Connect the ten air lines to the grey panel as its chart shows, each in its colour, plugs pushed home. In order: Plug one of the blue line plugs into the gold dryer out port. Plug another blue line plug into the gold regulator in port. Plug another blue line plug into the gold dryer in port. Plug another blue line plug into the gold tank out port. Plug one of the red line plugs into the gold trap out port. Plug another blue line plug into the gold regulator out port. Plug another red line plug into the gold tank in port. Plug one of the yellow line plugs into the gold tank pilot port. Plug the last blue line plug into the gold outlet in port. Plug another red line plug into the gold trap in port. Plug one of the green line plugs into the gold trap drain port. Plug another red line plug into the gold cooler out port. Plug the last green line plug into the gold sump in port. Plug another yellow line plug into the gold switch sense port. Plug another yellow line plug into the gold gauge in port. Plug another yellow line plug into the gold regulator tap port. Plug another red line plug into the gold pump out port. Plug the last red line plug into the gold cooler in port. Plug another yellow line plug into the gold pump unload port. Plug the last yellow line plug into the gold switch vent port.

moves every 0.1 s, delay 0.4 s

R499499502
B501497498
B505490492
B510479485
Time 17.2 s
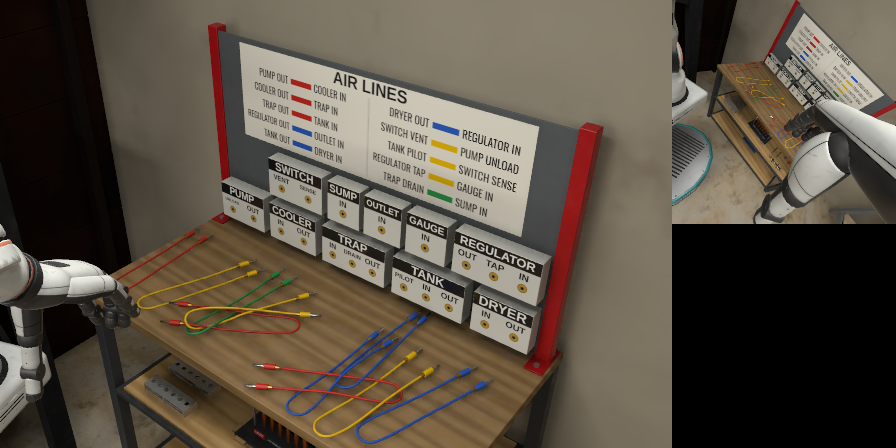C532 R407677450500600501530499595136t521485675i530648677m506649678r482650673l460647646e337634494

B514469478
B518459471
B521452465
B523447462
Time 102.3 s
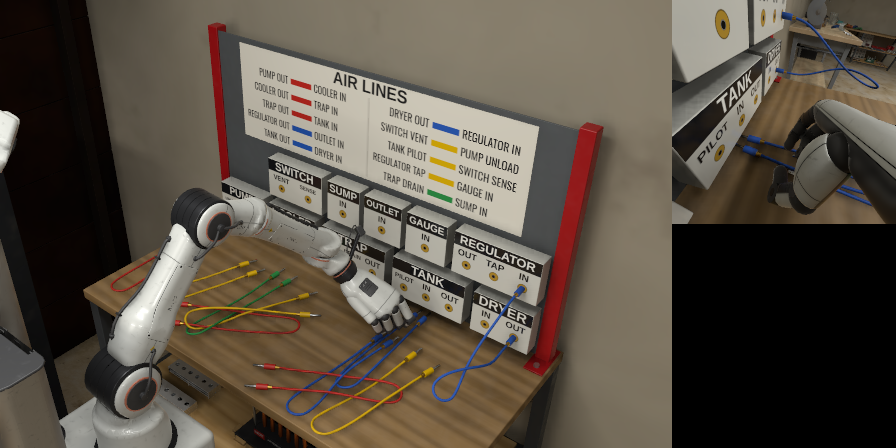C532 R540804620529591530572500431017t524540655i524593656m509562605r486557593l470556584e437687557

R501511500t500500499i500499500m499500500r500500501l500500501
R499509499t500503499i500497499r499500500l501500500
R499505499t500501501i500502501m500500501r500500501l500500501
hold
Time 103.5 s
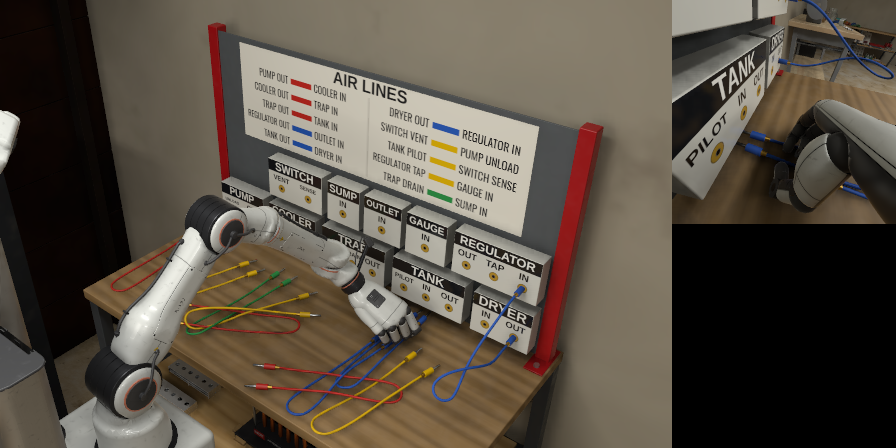C532 R545812621529591530571500430008t525545655i525588656m509562605r486557594l470555585e442693562

Ri501495500
Rt499503500i500495500
Rt499503500i500495500
Rt500504500i500499500
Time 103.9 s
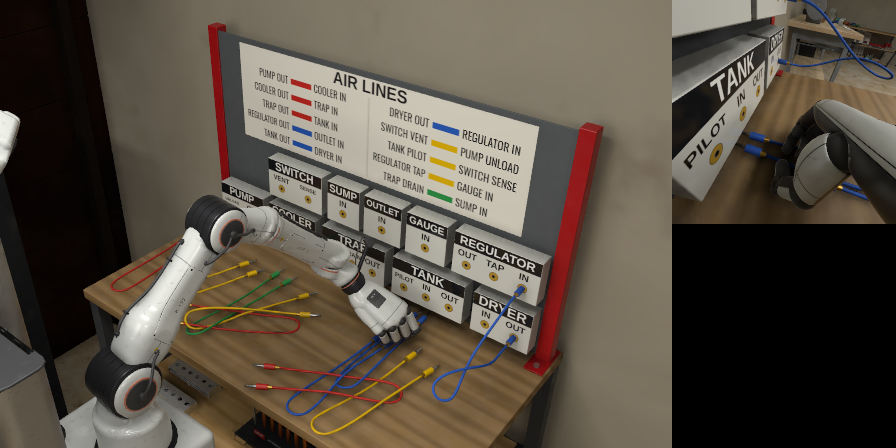C532 R545812620530591530571500429002t525550655i525585657m509562605r486557594l470555585e442693561

Rt500504500
Rt500504499
Rt500504500
Rt500504500
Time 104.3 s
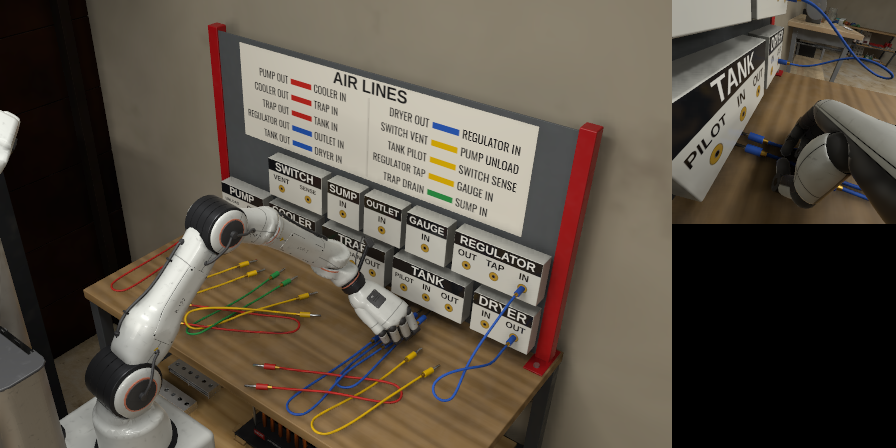C532 R545812620530591530571500429000t524553655i526580657m509562605r486557594l470555585e442693561

Rt500504500
Rt500504500
Rt500500499i500499499
Rt501504498i501495498m500500498r500500498l501500498
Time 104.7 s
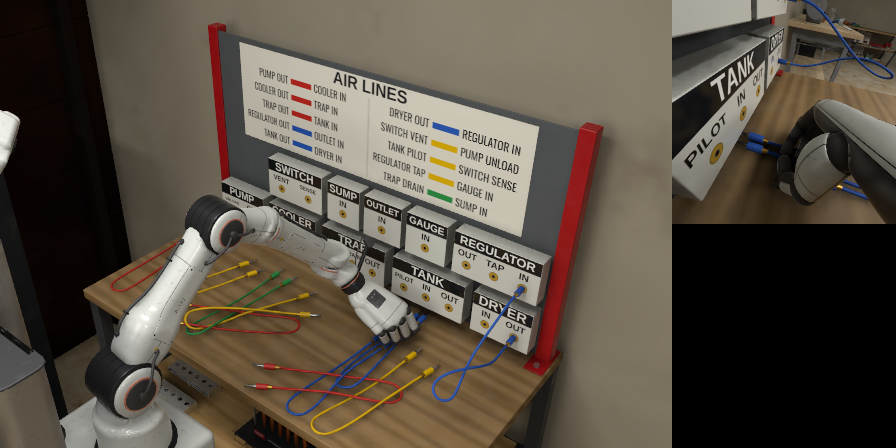C532 R545812620530591530571500429000t524557655i526581657m509562605r486557594l470555585e442693561

Rt501507496i501491496m500499495r500500496l501500496
Rt501509495i501490495r500500496
Rm500500495r500500496l501501496
Rm500500495r500500496l501501496
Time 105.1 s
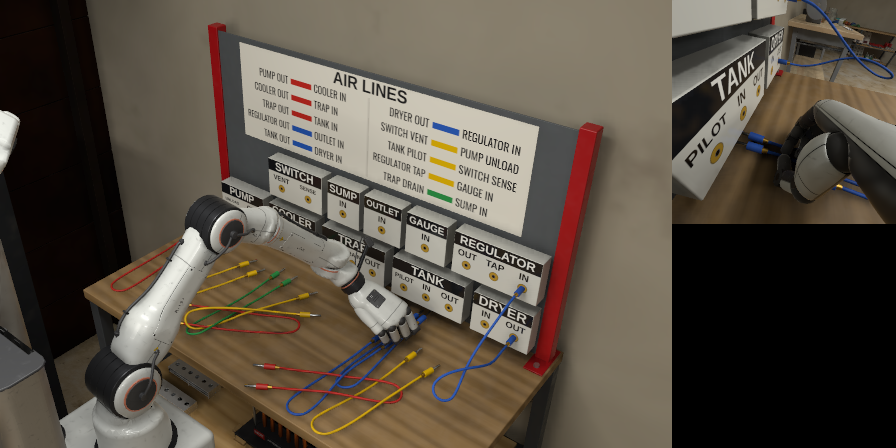C532 R545812621530591530571500429000t524560655i526581657m509562605r486557594l470555585e442693561

Rr500500496
Ri502491496m500500496r499501496l500501497
Rm500500496r499501496l500501497
R497498499m500500496r500501496l500501497
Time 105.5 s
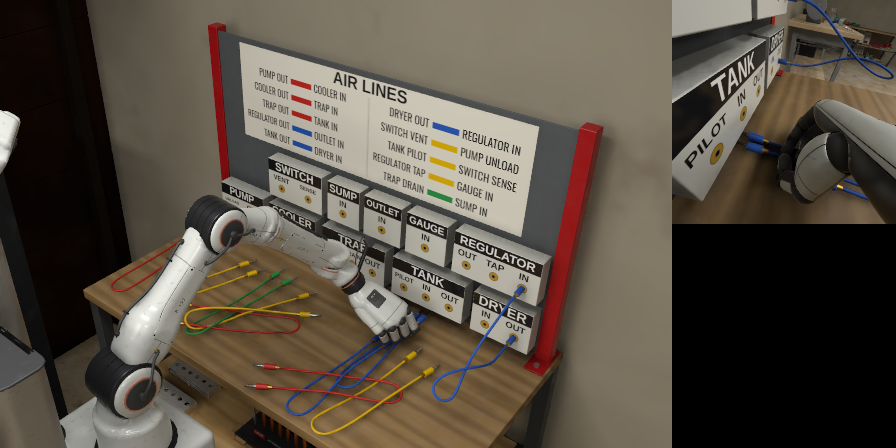C532 R545812621530591530571500429000t524560655i526580656m509562599r486557589l470556580e442693561

R494495499m500500496r500501496l500501497
R488489498500499500500m500501497l500501497
R483483497500497500500r499502498
R475482496500494500500m500502498l500501499
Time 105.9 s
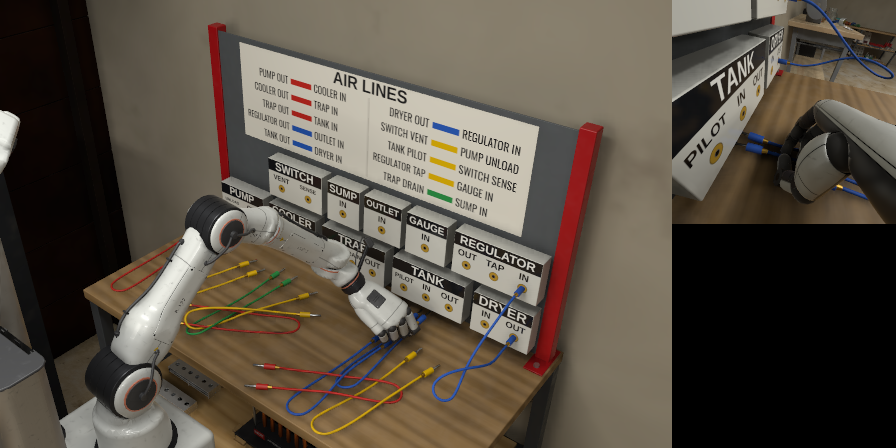C532 R545812620530591530571500429000t524560655i526580656m509562594r486557584l470558576e442693561

R469485497500491500500r499502499
R463489497500488500500r500502499
R461493495500486501500
R460499493500485501500
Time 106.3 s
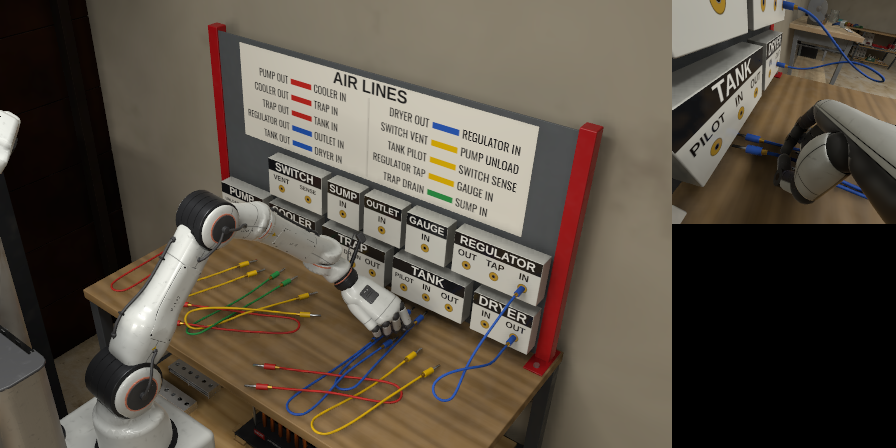C532 R540808620529591531572500431000t524560655i526580657m509562590r486559580l469559573e438689559

R460503491500486501500
R462507487500489501500
R466510484500493501500
R473513482501496501500
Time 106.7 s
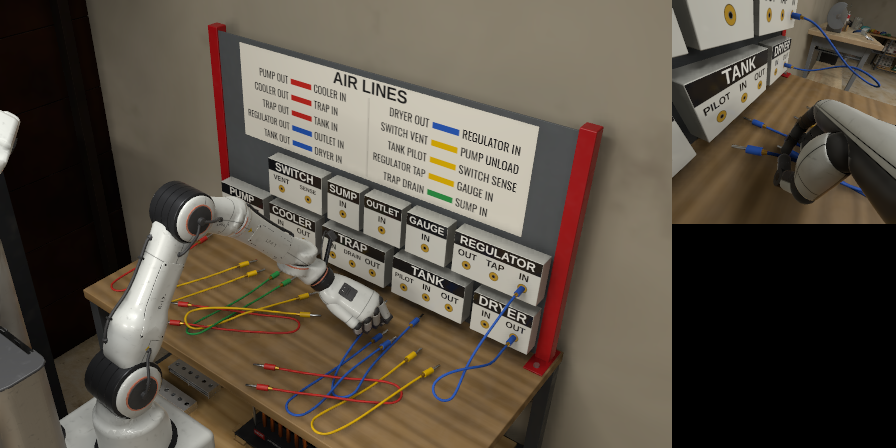C532 R523803618523591536585500447000t524560655i526580657m509564589r486561580l469560572e428680551

R480515482
R487512485
R492509489
R496504493
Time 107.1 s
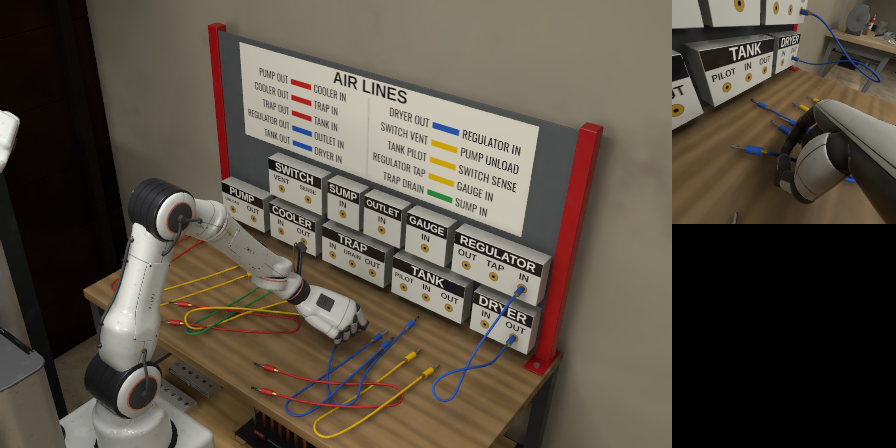C532 R507807613517591538591500459000t524560655i526580657m509564589r486561579l469560572e421674544

hold
hold
R500500499499500500500
hold
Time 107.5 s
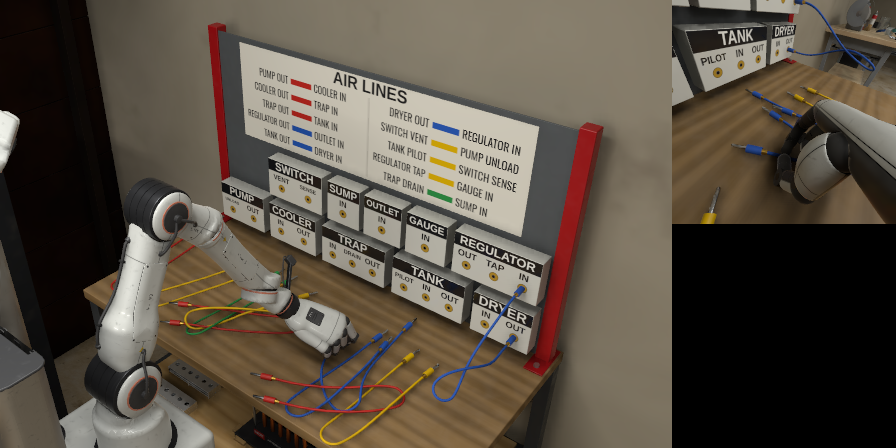C532 R502812608517590539592500460000t524560655i526580657m509564589r486561579l469560572e419673542

hold
hold
Rt501504497i501495497m500500502r500500501l501499501
Rt500490499i499506499m500499508r500496504l500499502
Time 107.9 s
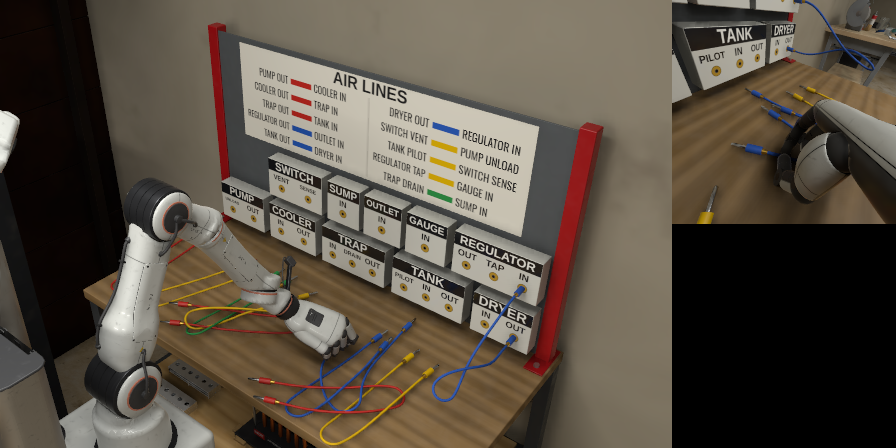C532 R502812607517591538592500460000t524560655i526580657m509564589r486561579l469560572e420673542

Rt499478502i497516500m499498512r500495509l502496508
Rt499475501i497519501m499501510r500498508l501498507
Rm500500504r500500506
Rm500500503r500500503l500500502
Rm500499504r500500503l500500502
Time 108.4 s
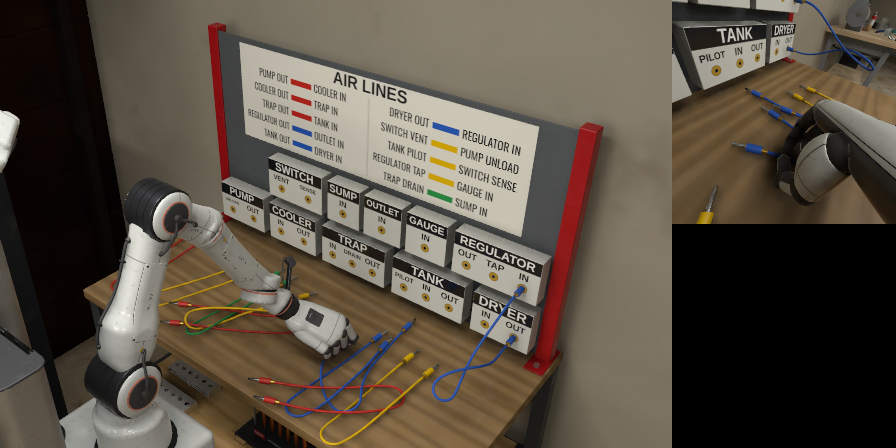C532 R502812607517591538592500460000t525558654i527580656m509563592r486560581l469559573e420673542

Rr500500503l500500502
Rt500501500r500500503l500500503
hold
R500496499
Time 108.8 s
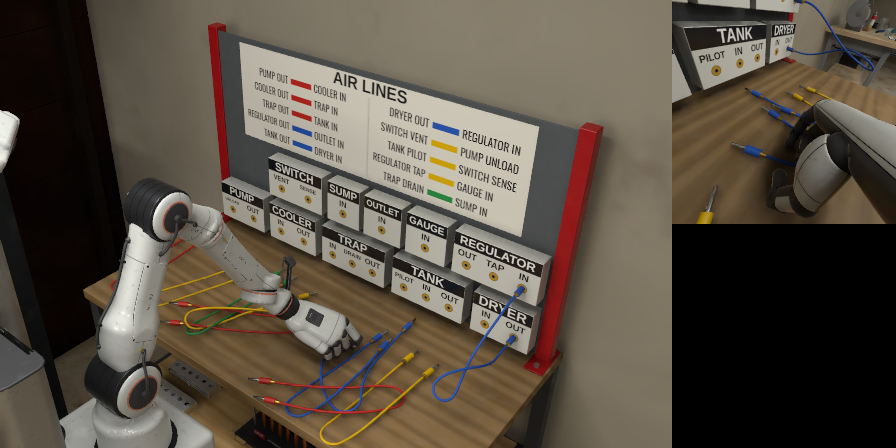C532 R502812607517591538592500460026t524534655i523599657m509563601r486557590l470556580e420673542

R500491499l501499501
R499484499
R499476500
R500471500
R500470499
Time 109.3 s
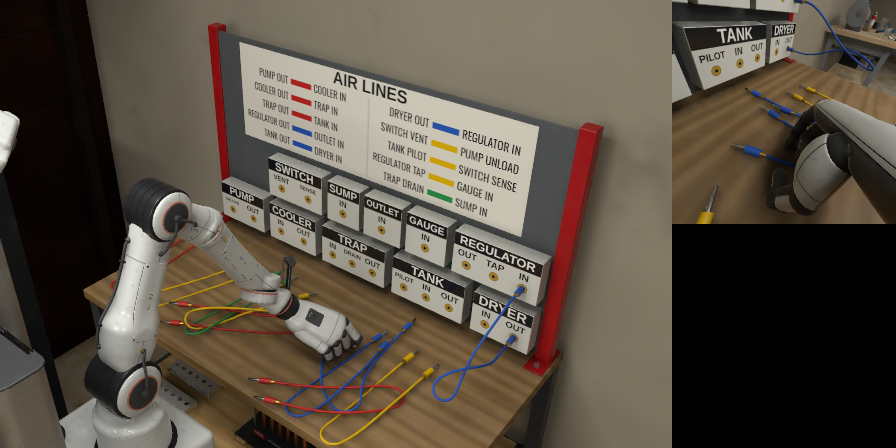C532 R502811607517591538592500460025t524534655i523599657m509562605r486557594l469556584e419673542

R500478499
hold
hold
hold
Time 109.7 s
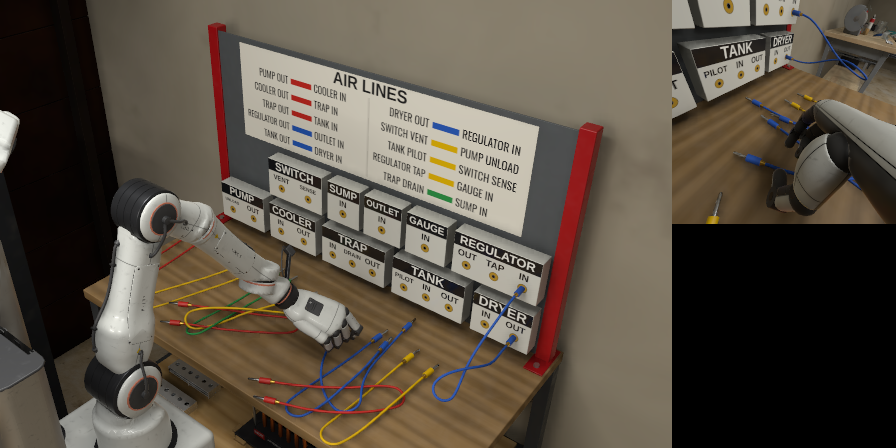C532 R501802607517591538592500460025t524534655i523599657m509562605r486557594l470555585e415670536

R507493501502501499500t500502500i500498500
R515488504503502498500t500503499i500498499
R527490507504504498500t501505498i501495498m500500497r500501497l500501498
R538495510504506498500t500500499i500499500m500500501r500501500l500501500
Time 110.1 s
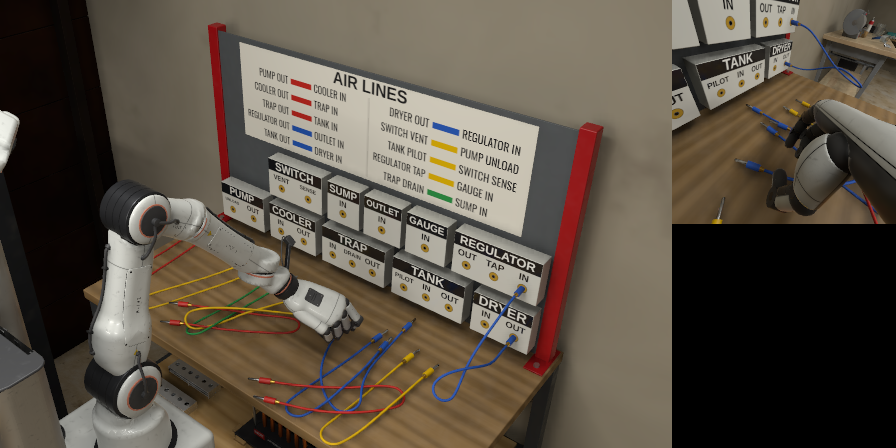C532 R501797607516591538592500460025t524534655i523599657m509562605r486557594l470555585e412669533

R544498512504507497500t500499501m500500501l500500501
R544500513504507497500
R543502513504507497500
R543504512504506497500
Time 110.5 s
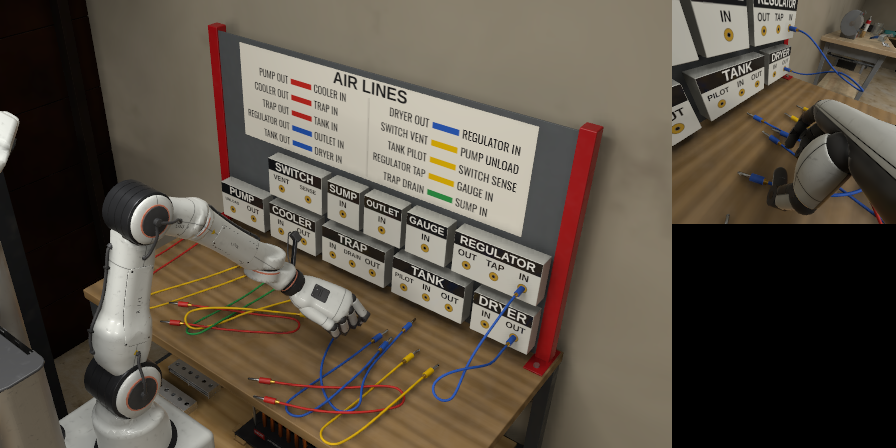C532 R508793609520589541590500457021t524537654i524597656m509562604r486557593l470555584e414670534

R542509512503506497500
R539513511503506497500
R526517507502504498500
R514517503501502499500
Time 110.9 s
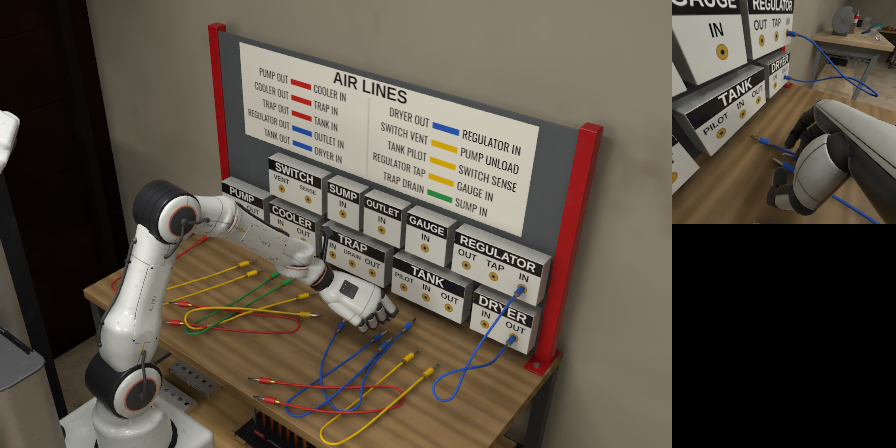C532 R528794615526586544586500448022t524537655i524597657m509562605r486557594l470555585e425675543

R505510501500501500500
hold
hold
R499500499
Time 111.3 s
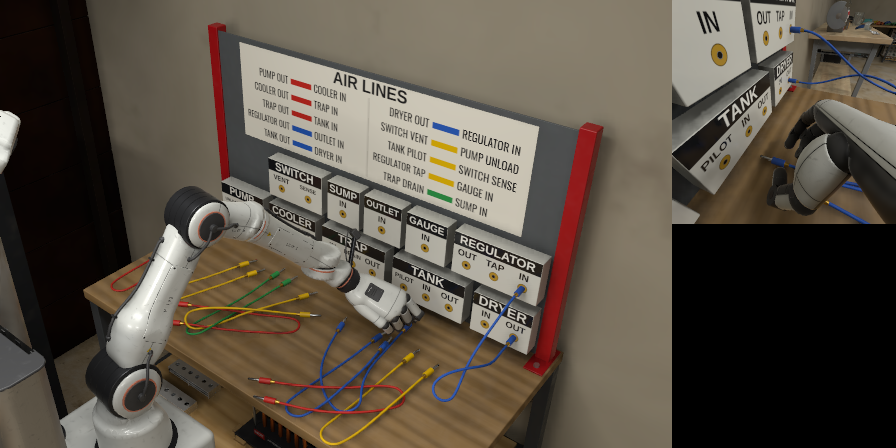C532 R544800620531584545582501443022t524537655i524597657m509562605r486557594l470555585e436683551

R500501499t500503500i500497500
R506507498500501499500t501505500i501495500
R511512496500502499500i501495500
R509516496t500503500i501495500
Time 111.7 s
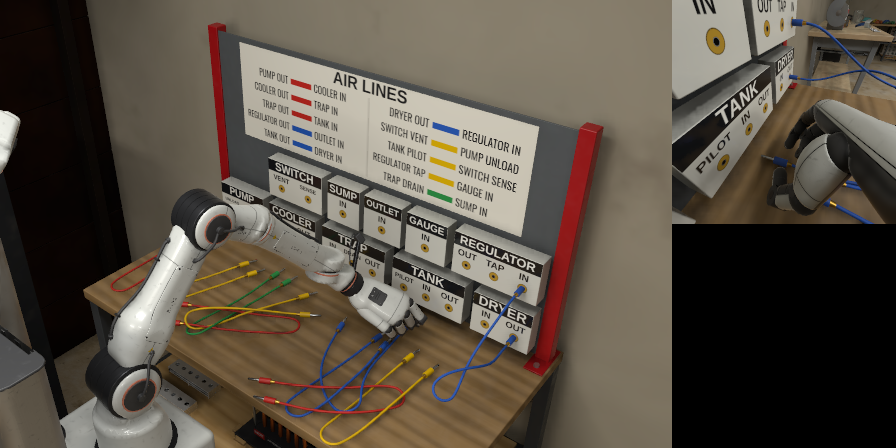C532 R545802621531584544581501442022t524536655i524597657m509562605r486557594l470555585e438685553

R504516498i500495500
R501515499t500502500i500495500
R500512499t500502500i500495500
R499507499t500503500i501494500
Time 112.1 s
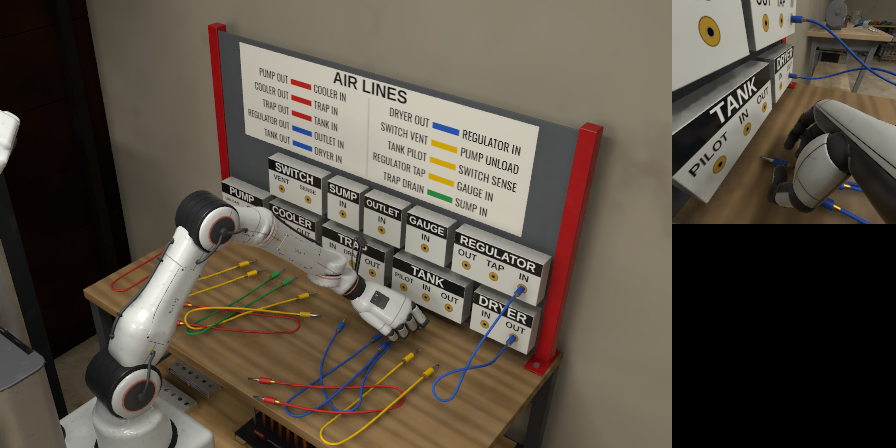C532 R548805620532584544581500441016t525541655i525593657m509562605r486557594l470555585e440687554

Rt500504500i501495500
Ri500495500
Rt499504500i500495500
Rt499504500i500495500
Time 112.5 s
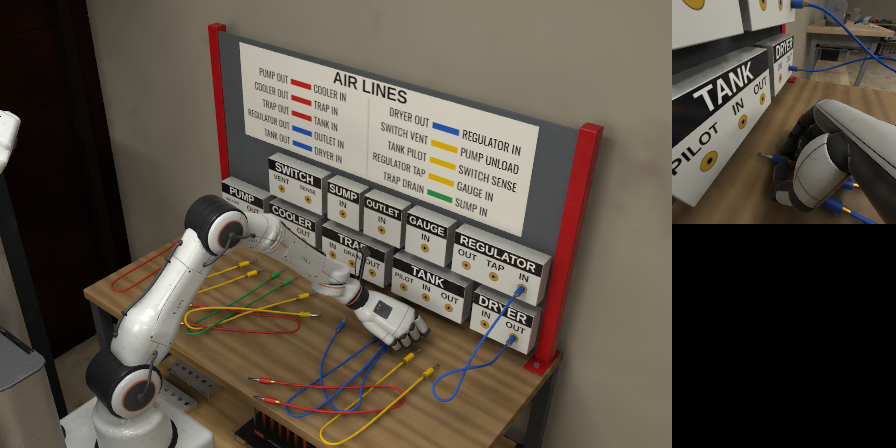C532 R549812619532584544580500440011t524543655i525588657m509562605r486557594l470555585e443691556

Rt499504500i501495500
Rt499502499i500498499l500500499
Rt500507497i501493496m500500497r500500497l500501497
R499500499t500512494i502488493m500500495r500500496l501500496
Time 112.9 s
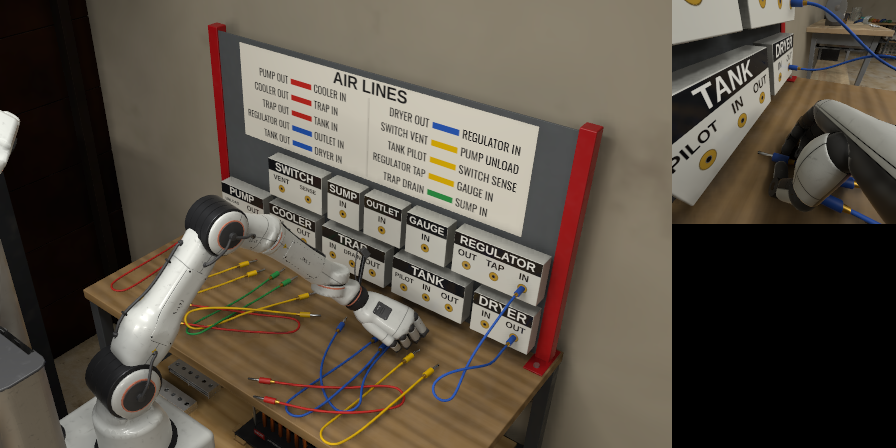C532 R549812619532584544580500440004t525547655i526582657m509562605r486557594l470555585e443691556

R500493499t501514493i503487492r500500496l501501496
R500482497501501499500t501515494i503486493m500500495r500500496l501501496
R499469490502501498500t501513495i502488494m500500496r499500496l501501496
R498460480501501498500t501509497i501491496m500500496r499500496
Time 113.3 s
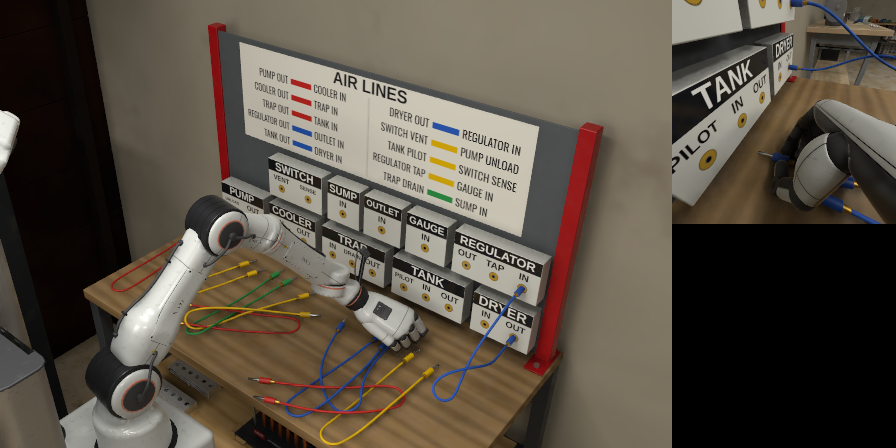C532 R549812619532584544580500440002t525548655i526580657m509562605r486557594l470555584e443691556

R499458468499502499500t500507498i500493497m500500496r500501496l500501497
R502462458498503501500t501508497i502492496m500500496r500501496l500501497
R508469452498505502500t501510495i502490494m500500496r500501496l500501497
R517477450497506503500t501512494i502489493m500500496r500501497l500501497
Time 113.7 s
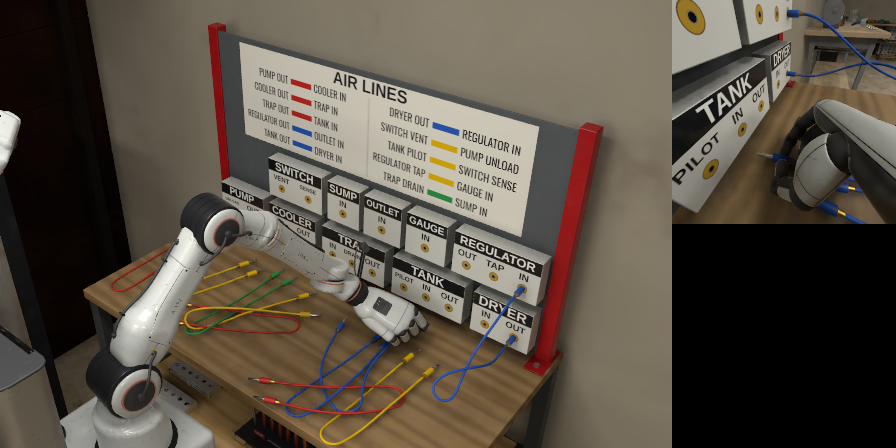C532 R550808619534583544580500440000t525550654i527578656m509562599r486557588l470557579e441687553

R531490455496506504500t502513494i502487493m500501497
R543502463496505504500t502514493i502486492m500502498r499502498
R550513476497504504500
R553518487498503503500m500501499r499502499
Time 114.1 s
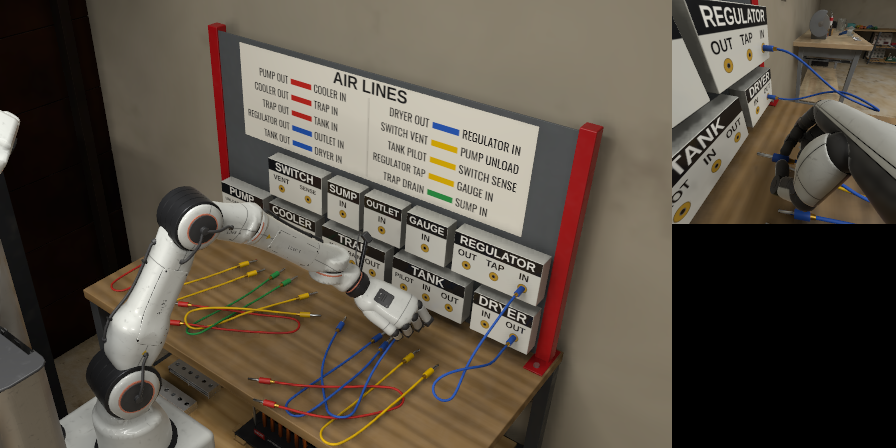C532 R550791604536583542577499437000t525549655i527578657m509562593r486558583l470558575e433678542

R547519503499501501500t502514494
R540516514500499499500
R527509518500498498500
R515504516
